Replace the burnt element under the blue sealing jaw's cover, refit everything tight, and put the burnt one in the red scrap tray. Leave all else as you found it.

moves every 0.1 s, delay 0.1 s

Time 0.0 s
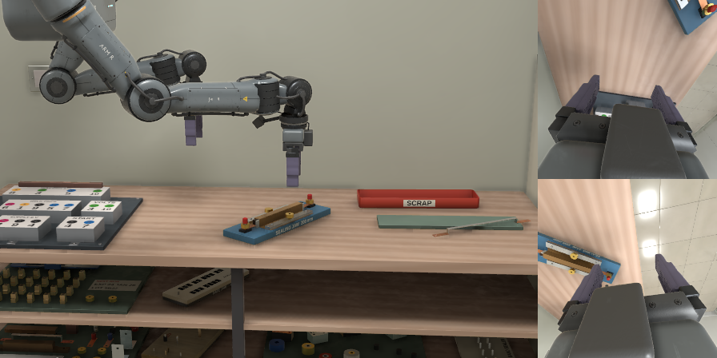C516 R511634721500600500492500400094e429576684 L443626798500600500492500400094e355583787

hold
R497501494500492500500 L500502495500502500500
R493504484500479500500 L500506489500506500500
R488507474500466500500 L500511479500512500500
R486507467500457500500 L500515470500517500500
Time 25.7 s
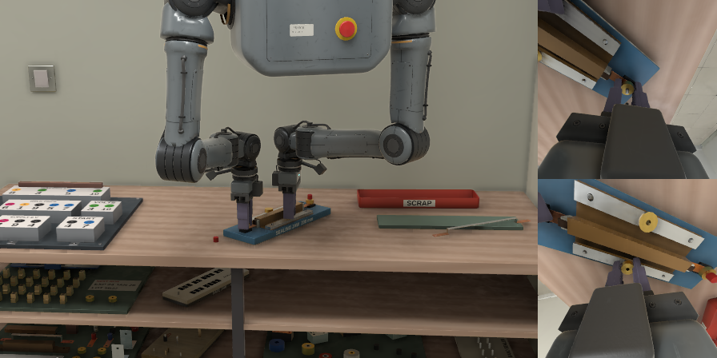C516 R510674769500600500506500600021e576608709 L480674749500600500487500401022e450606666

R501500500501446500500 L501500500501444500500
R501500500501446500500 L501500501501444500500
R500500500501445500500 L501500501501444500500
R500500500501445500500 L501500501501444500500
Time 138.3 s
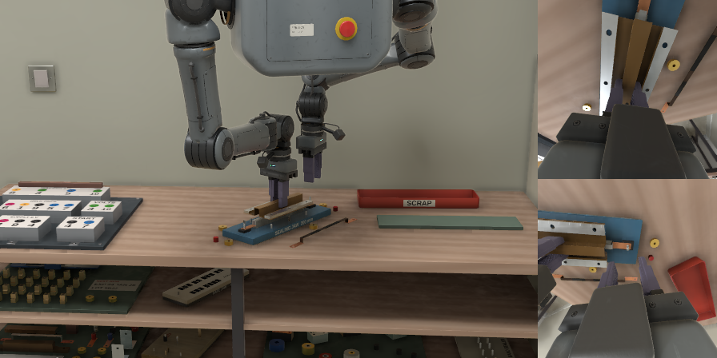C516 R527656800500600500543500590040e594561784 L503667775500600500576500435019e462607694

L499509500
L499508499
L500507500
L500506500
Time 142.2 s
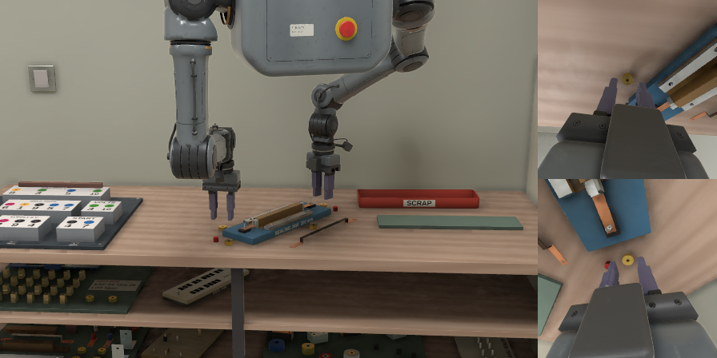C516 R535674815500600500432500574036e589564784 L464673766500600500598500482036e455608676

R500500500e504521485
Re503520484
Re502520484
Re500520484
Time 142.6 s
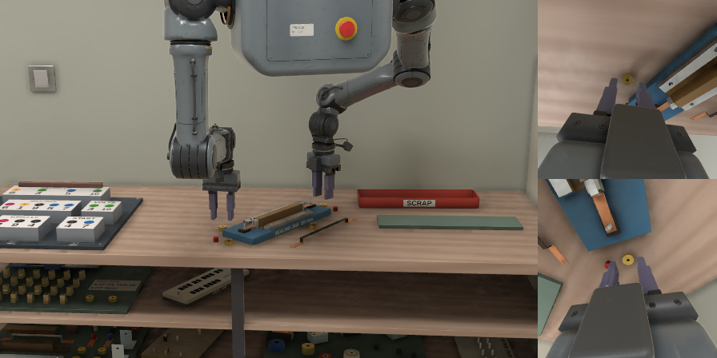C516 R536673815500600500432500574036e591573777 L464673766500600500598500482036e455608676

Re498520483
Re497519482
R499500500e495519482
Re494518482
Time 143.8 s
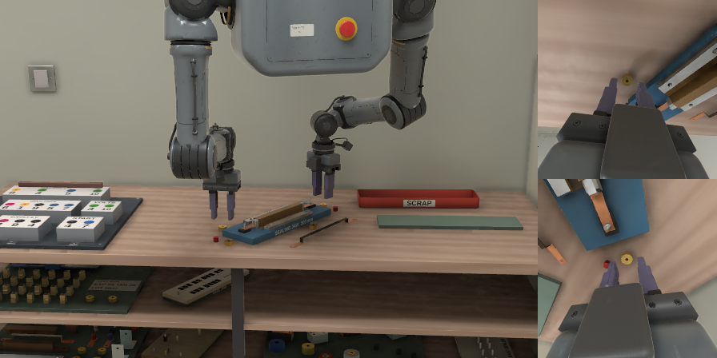C516 R536673815500600500432500574036e581596754 L464673766500600500598500482036e455608676

Re489510480
Re490509481
R500501499
hold
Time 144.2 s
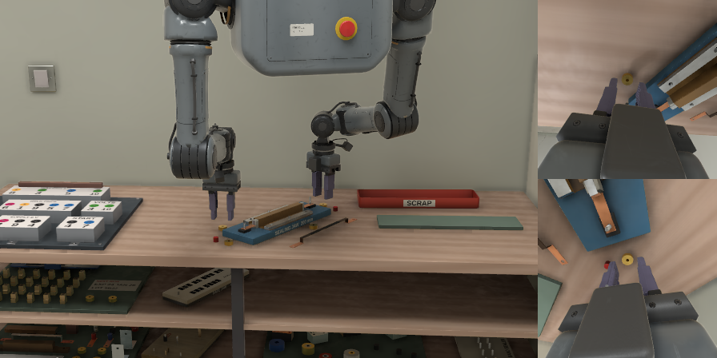C516 R536674815500600500432500574036e576600745 L464673766500600500598500482036e455608676

Re499501497
hold
hold
R500510501 L501511502
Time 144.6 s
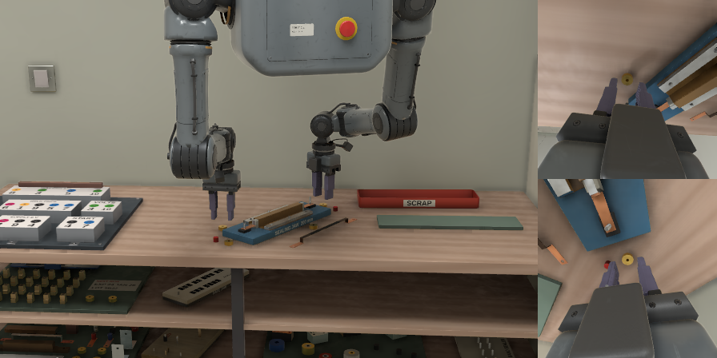C516 R536674815500600500432500574036e575601744 L464673766500600500598500482036e455608676

R501519502 L501520503
R502519501 L501518502
R500513500 L500512501
L500507500
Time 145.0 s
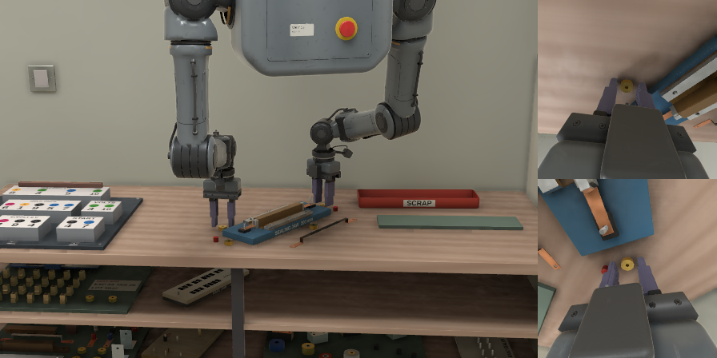C516 R536680815500600500432500574036e578600746 L464680767500600500598500482036e455608678

R500501500
hold
R500500500500500501464 L500500500500500500464
hold
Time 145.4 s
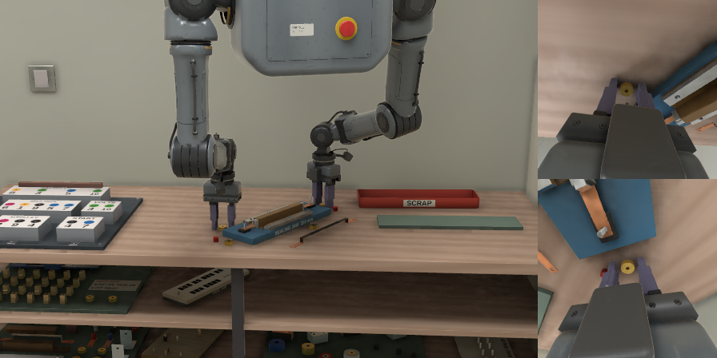C516 R536681815500600500432500574036e578600746 L464681767500600500598500482036e455608678

R500500500500500500500
hold
hold
hold
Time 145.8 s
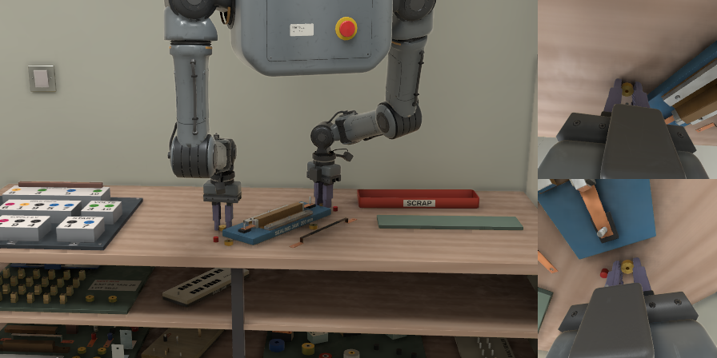C516 R536681815500600500432500574022e578600746 L464681767500600500598500482021e455608678

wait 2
R500492500 L500488500
R499482500 L503476501
R498472498500499500500 L511469505
R497467495500497500500 L522468511
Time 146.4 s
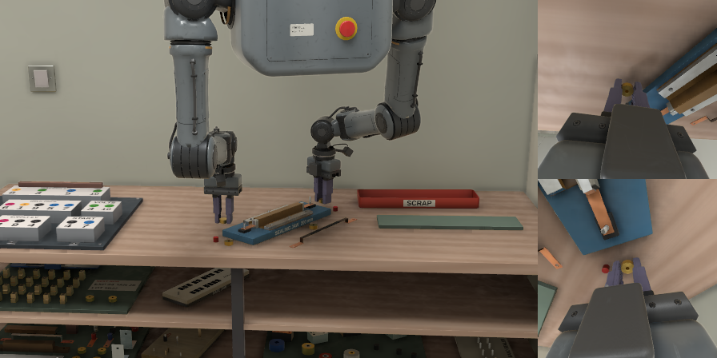C516 R536676815499600500432499574022e577600745 L465675767500600500598500482021e455608678

R493466491500494500500 L531472516
R489469485499492499500e464506478 L537481519
R484476478499488499500e464505472 L540488520
R481484473500486499500e473504471 L540493520
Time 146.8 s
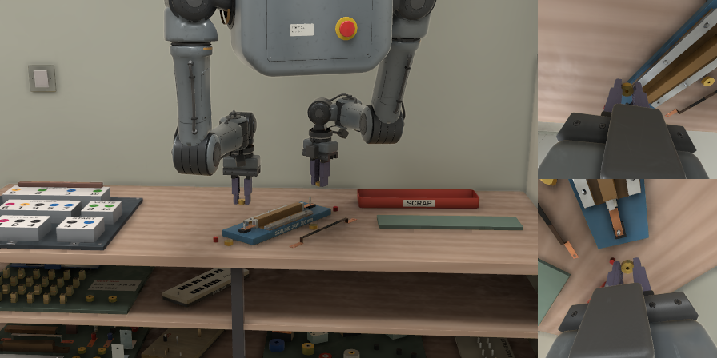C516 R532662810499600500425499567022e566603738 L480664774499600500598501482021e456608685

R483493476500487500500e486504477 L538498518
R487501482500490500500 L532502515
R492506490500494500500 L519506510
R497507496 L508507505
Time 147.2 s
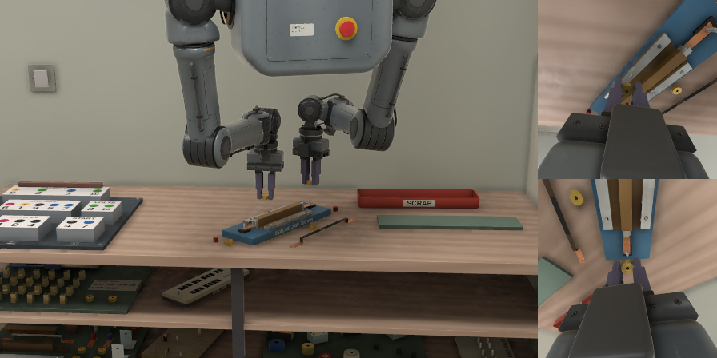C516 R525660801500600501415500552022e559604728 L495664781499600500598501482021e461606696

L502505501
R499501500
hold
hold
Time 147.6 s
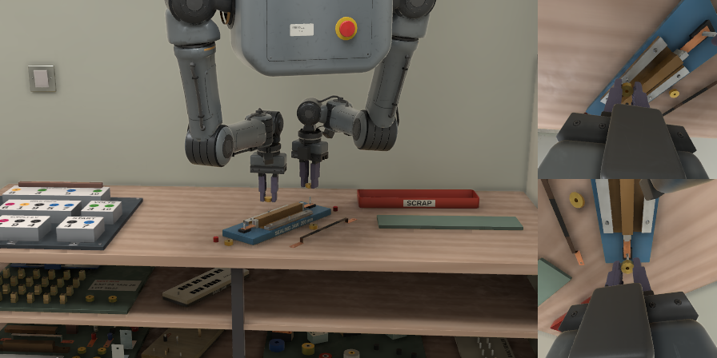C516 R525661800500600500414500552022e561605728 L495666782500600500598500482021e462606698

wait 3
R501508502 L500508499
R502515504 L500515499
R503514503 L501514500500500499500
R501510501 L501510500
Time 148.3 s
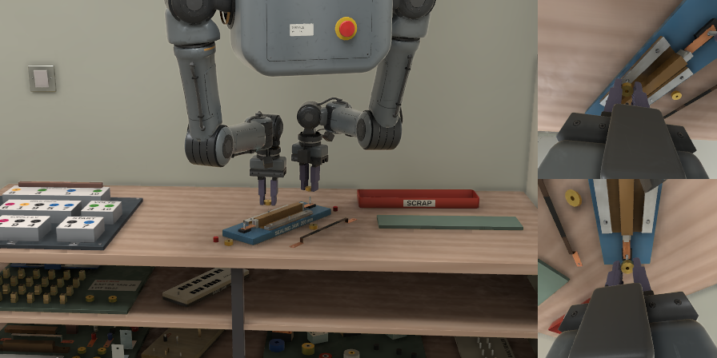C516 R525665801500600500414500552022e565605731 L495669781499600500598500482021e462606698

R499508500 L499509499
R500507500 L499507500
R501504500 L500504501
hold
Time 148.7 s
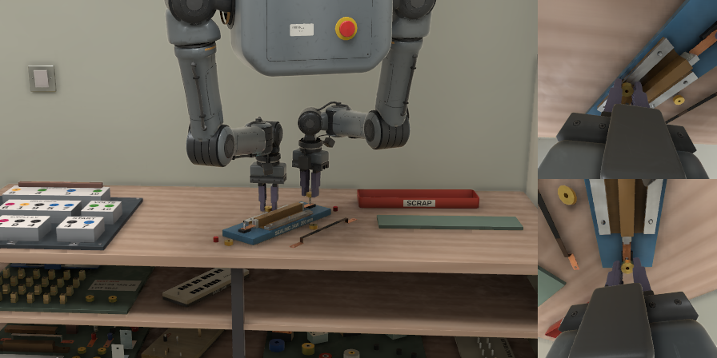C516 R526669801500600500414500552022e569604733 L496673781500600500598500482021e463606698

R500500500
hold
R500500500
R500505500
R500509500
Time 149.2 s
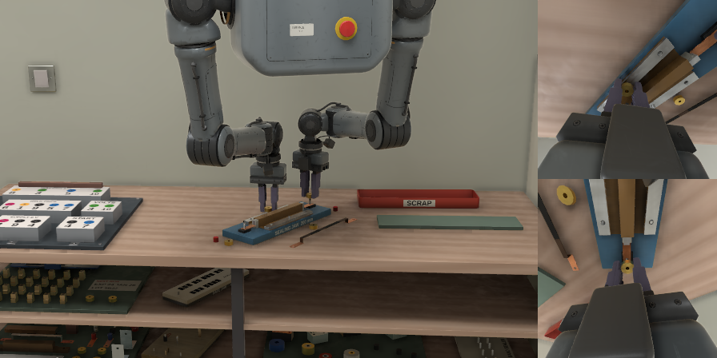C516 R525670801500600500414500552022e571604733 L496673781500600500598500482021e463606698

R501509501
R500507500
R501504500
hold
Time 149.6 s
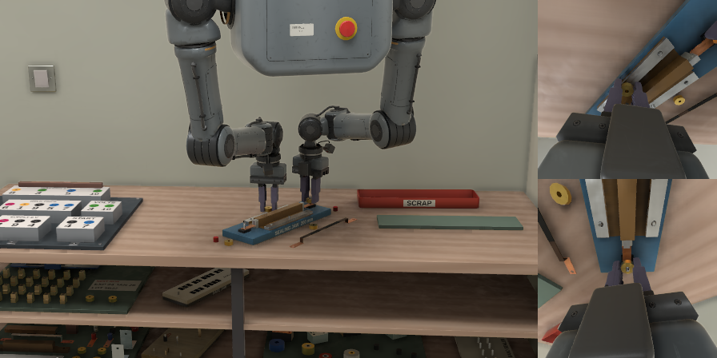C516 R526673801500600500414500552022e573604735 L496673781500600500598500482021e463606698

hold
R500502500500521500500 L500501500500521500500
R500502500499543500500 L500501500500543500500
R500502500500551500500 L500501500500551500500
R500502501500551500500 L499501500500551500500
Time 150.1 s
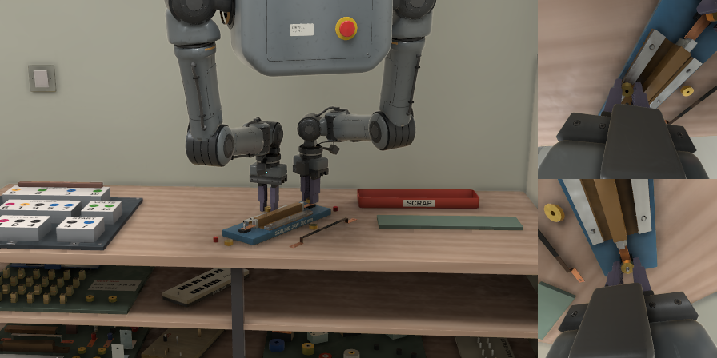C516 R526673801500600500434500575022e572605732 L496673781500600500588500452021e462606698

R500502501499552501500 L499501501500551500500
R500502501500552501500 L499501501500552500500
R500502501500552500500 L499501501501552500500
R500502501500552500500 L498501502500551500500
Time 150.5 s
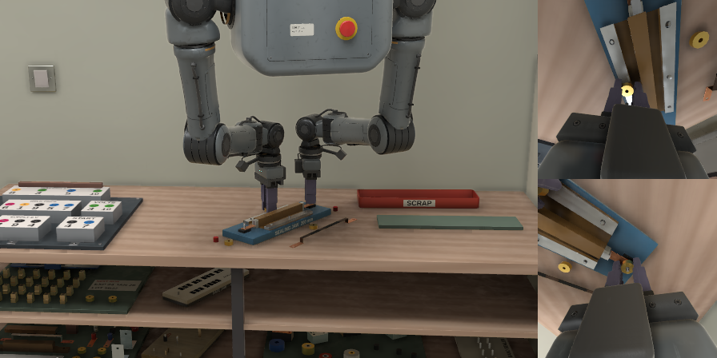C516 R526673801500600500505500600022e571606726 L496673781500600500530500405021e460605701

R500502501500552501500 L498501502500551500500
R500502501500552501500 L498501502501552500500
R500502502500551501500 L498501503501552500500
R500502502500552501510 L498501503500552500510e491495517
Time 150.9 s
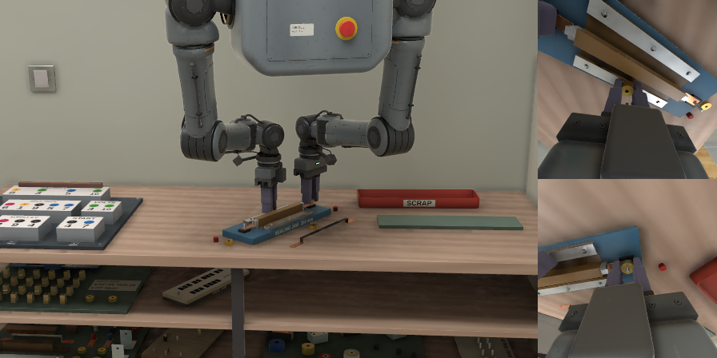C516 R526673801500600500573500568022e570607723 L496673781500600500455500411021e458604706

R500502502500552501500 L499501503501551500505
R500502501500544501500 L499501503501544500500
R500502501500507501500 L499501503500507500500
R500500500500467500500 L500500501500467500500
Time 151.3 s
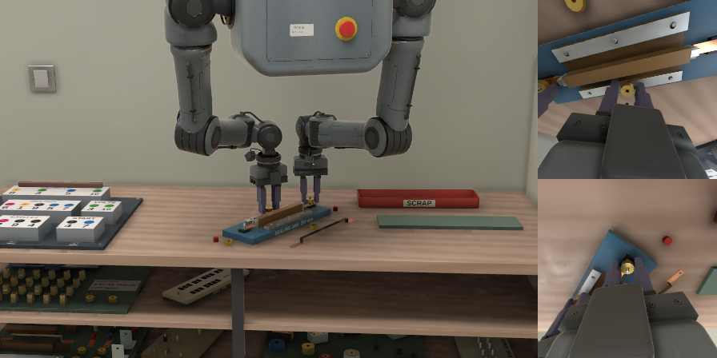C516 R526673801500600500600500502032e568607723 L496673781500600500407500463031e454602713

R501500498500449500500 L501500498500449500500
R501500499500446500500 L501500499500446500500
R500500501500446500500 L500500500500446500500
R500500501500446500500 L500500500500446500500
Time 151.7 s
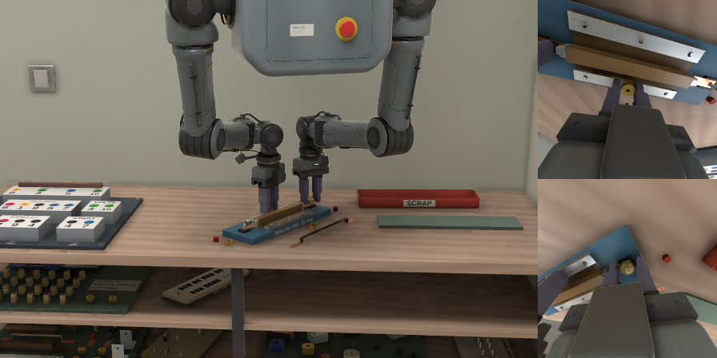C516 R526673801500600500579500561032e570607723 L496673781500600500447500415026e458604707

R500500500500446500500 L500500500500445500500
R499500500500446500500 L500499500501446501500
R499499500500446500500 L501499500501446501500
R500500500499446500500 L500500500500446500500
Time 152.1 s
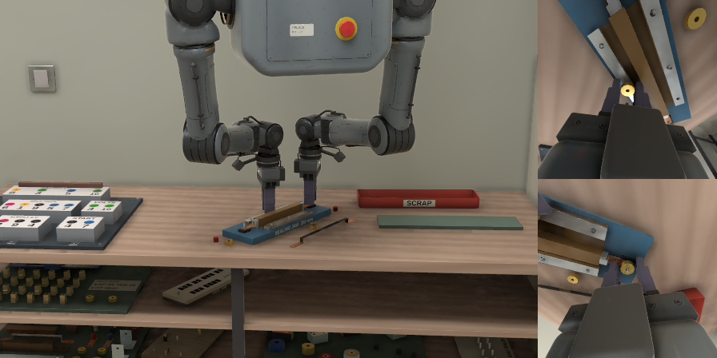C516 R525673801500600500509499600032e571606726 L496673781500600500527500404026e460605701

R500500500499446500500 L500501499500446500500
R500500500500446500500 L500500500500446500500
R500500500500445500500 L500500500500446500500
R500500499500446500500 L500500500500446500500
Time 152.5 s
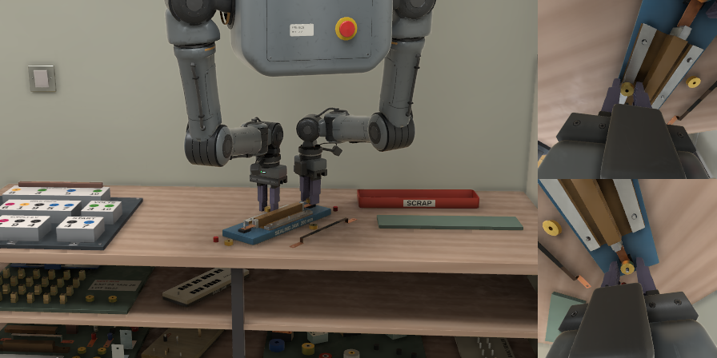C516 R525673801500600500432500574032e572605732 L496673781500600500589500455026e462606698

R500500500500446500500 L500500500500446501500
R500500500499446500500e509492523 L500500500500446501500
R501500500499446500500 L500499500500445500500
R500500500499446500500 L500499500500445500500
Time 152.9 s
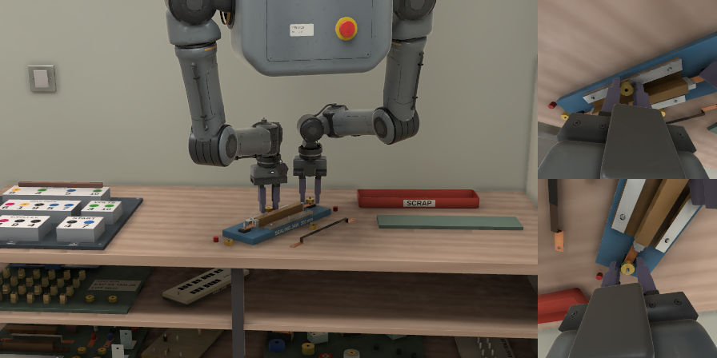C516 R526673801500600500400500500032e576602742 L496673781500600500594500535026e465606698

R501499500500446500500e513488522 L500500500500446500500
R500499500500450500468 L500500501500450500473
R499500500499467500500 L499500499500467501500
R500501500499486500500 L499500499500486501500
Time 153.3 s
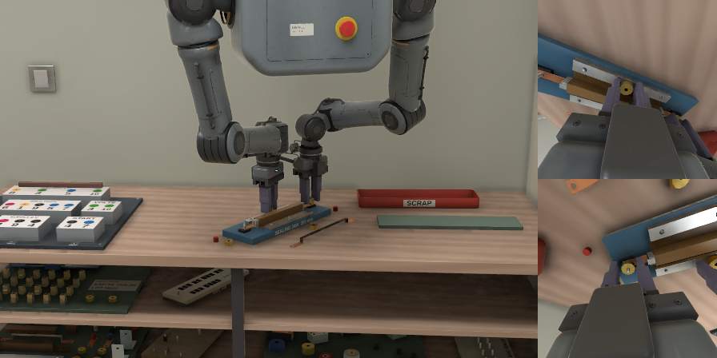C516 R526673801501600500431501428032e582597752 L496673781501600500539500592026e470604699

R499500500500496501500 L499500500500496500500
hold
R500500500
hold
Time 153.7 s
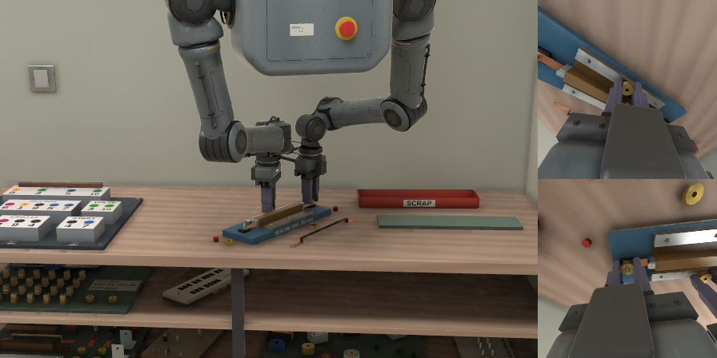C516 R526673801500600500441500419022e582596753 L495673781500600500527500596020e470604700

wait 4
L501501500
hold
hold
R500500500500523500500e494507490 L500501500500523500500
R500500500500546500500 L500501500500547500500
R499500500500555500500 L500501500500555500500
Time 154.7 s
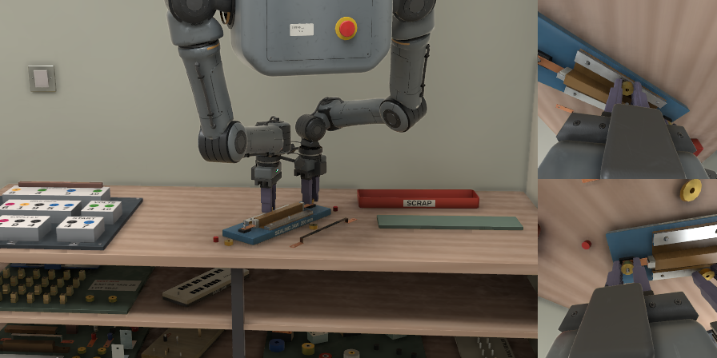C516 R526673801500600500430500428022e581597752 L495673781500600500539500592020e469605699

R500500500500556500500e486512476 L500501500500556500500
R500500501500555500500 L500501500500556500500
R500500501500555500500 L500501500500556500500
R500500501500555500500 L500501500500556500500
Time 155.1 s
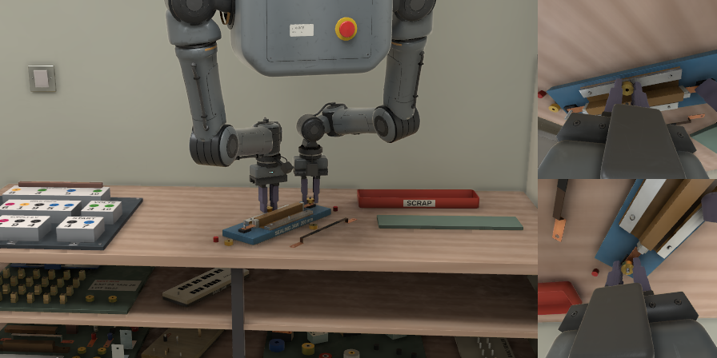C516 R525673801500600500401500513022e575603740 L496673781500600500597500523020e464606697

R500500501500556500500 L500501500500556500500
R500500501500555500500 L500501500500555500500
R501500500500555500500 L500501500500555500500
R501500500500554500500 L500501500500555500500
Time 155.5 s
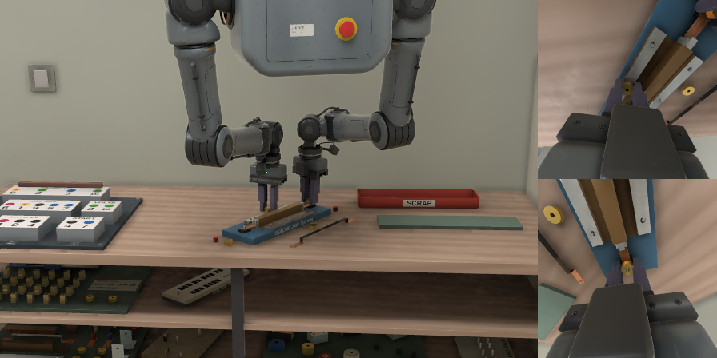C516 R525673801500600500436500577022e572605733 L496673781500600500587500451020e462606698

R501500500500554500500 L500501500500554500500
R501500500500555500500 L500501500500554500500
R501500500500555500500 L500501500500555500500
R501500500500554500500 L500501500500555500500
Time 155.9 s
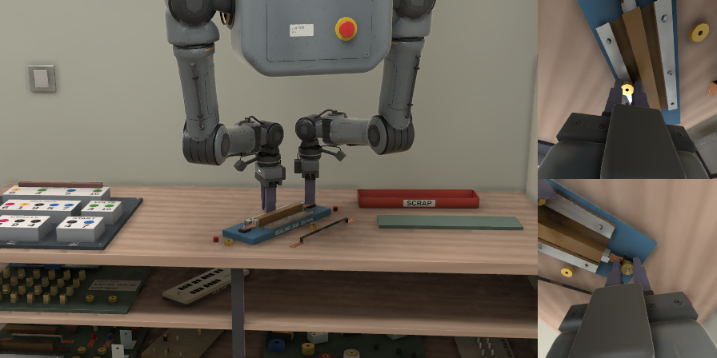C516 R525673801500600500514500599022e571606726 L496673781500600500522500403020e460606701

R501500500500554500500 L500501500500555500500
R501500500500555500500 L500501500500554500500
R501500500500555500510 L500501500500555500510
R501500499500554500500 L500501500500555500506
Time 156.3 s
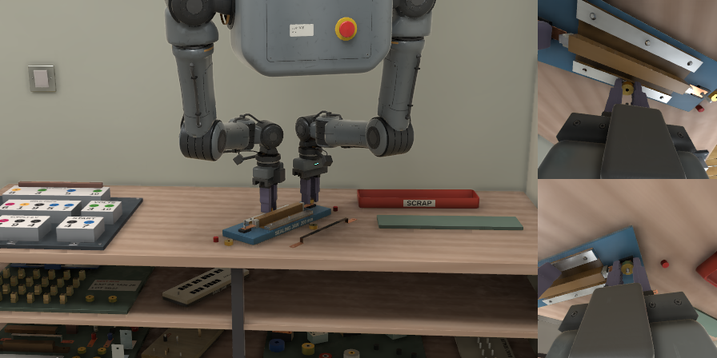C516 R525673801500600500583500556022e569607723 L496673781500600500443500418020e458604707

R500500499500547500500 L500501500500547500500
R500500499500509500500 L500501500500508500500
R500500500500467500500 L500501501500468500500
R501500500500448500500 L501501500500449500500
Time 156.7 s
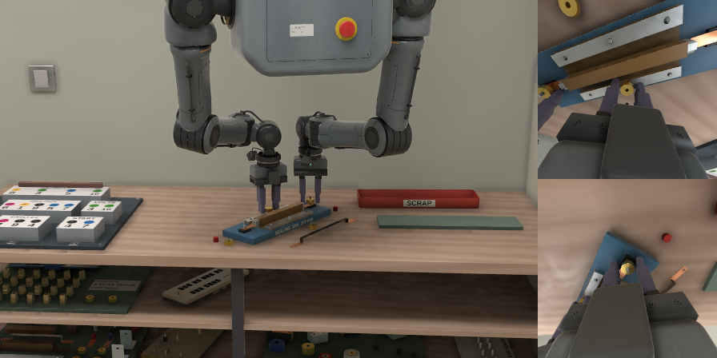C516 R525673801500600500600500505032e568607722 L495673781500600500409500459028e454602713

R501500500500445500500 L501500500500445500500
R499500500500445500500 L500499500500445500500
R500500500500446500500 L499500500500445501500
R500500500500446500500 L500500500501446501500
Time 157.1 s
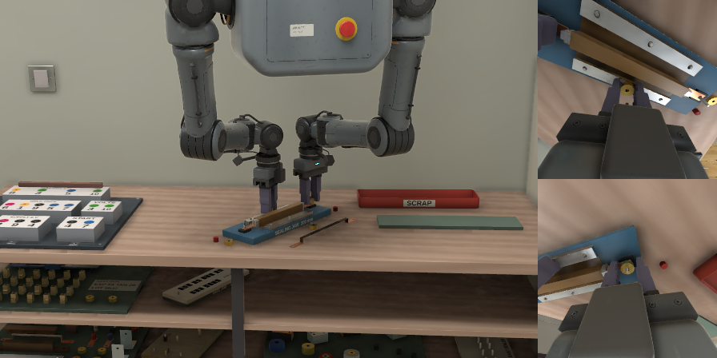C516 R526673801500600500565500576032e570607724 L496673781501600499466500406026e458604705

R500500500500445500500 L501500500501446501500
R500500500500446500500 L500500500500446500500
R500500500499446500500 L500500501500446500500
R500500501499446500500 L500500500500446500500
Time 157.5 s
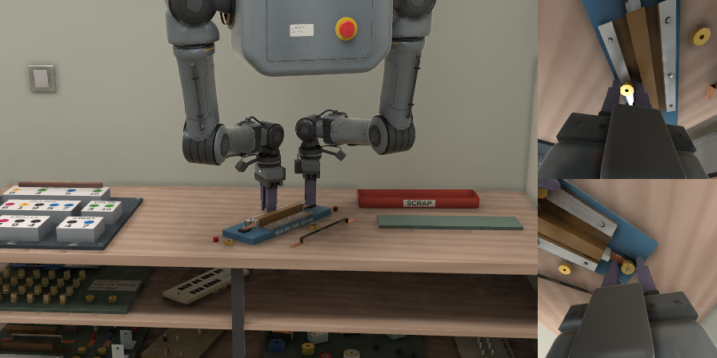C516 R526673801500600501488500599032e571606728 L496673781500600500546500411026e460606700

R500500500500446500500 L500500500501446500500
R500500500500446500500e504496515 L500500500500446500500
R500500500500446500500 L500500500500446500500
R499500499499446500500 L500500501500446501500
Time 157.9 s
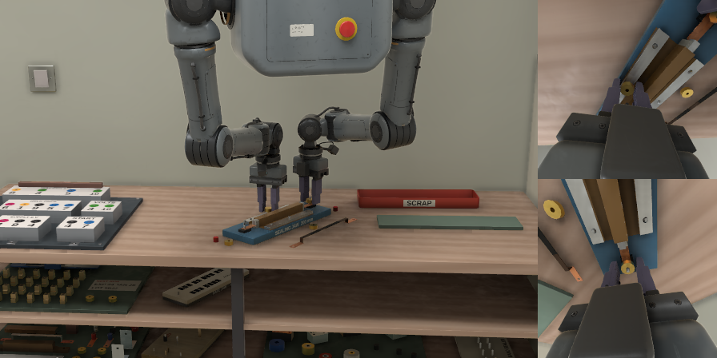C516 R526673801500600500419500558032e573604735 L496673781501600500597499474026e463606697

R500499500499446500500 L500500500500446501500
R500500500500446500500 L500500500500446500500
R501500500500446500500 L500500500500446500500
R500500500499446500500e512488522 L500500500500446500500
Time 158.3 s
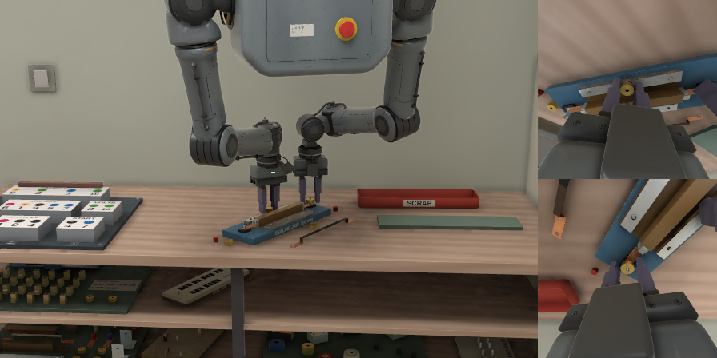C516 R525673801500600500402500479032e578600745 L496673781500600500584500554026e465606698

R500500501499450500468 L499500501500449500474
R500500500500467500500 L500500500500467501500
R500500500500486501500 L500500499500486501500
hold
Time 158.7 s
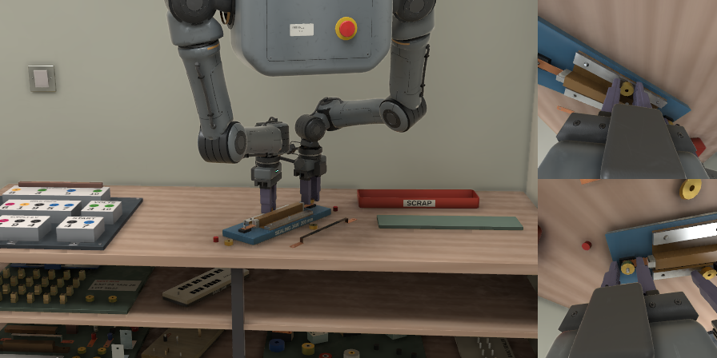C516 R526673801501600500438501421028e582596753 L496673781500600500530500595026e470605700

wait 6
L499500500
hold
hold
R499500500500523500500 L499500500500523500500
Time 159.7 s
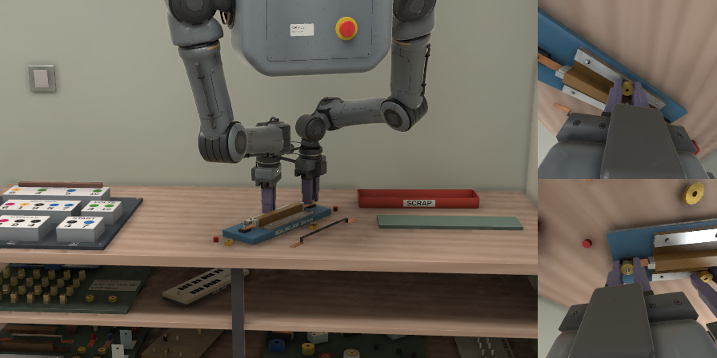C516 R526673801500600500440500420022e583596753 L496673781500600500527500596021e470605700

R499500500500546500500e489511483 L499500500500546500500
R499500500500554501500 L499500500500554500500
R499500500500555501500e486512476 L499500500500555500500
R499500501500555501500 L499500500500556500500
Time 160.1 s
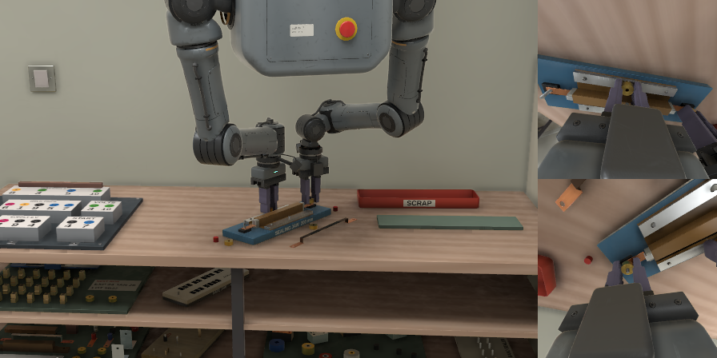C516 R526673801500600500407500462022e579599748 L496673781500600500573500568021e466606698

R499500501500555501500 L499500500500556500500
R500500501500555501500 L499500500500556500500
R500500501500555501500 L499500500500556500500
R500500501500555500500 L499500500500556500500
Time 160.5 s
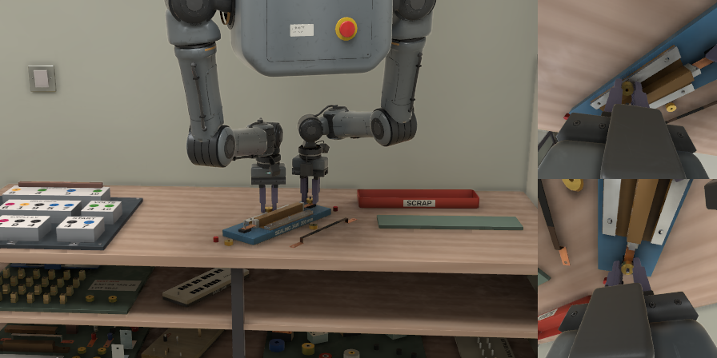C516 R525673801500600500410500543022e573603737 L496673781500600500600500492021e463606697

R500500501500555500500 L499500500500555500500
R501500501500555501500 L499500500500556500500
R501500500500555500500 L499500500500556500500
R501500500500555500500 L499500500500556500500
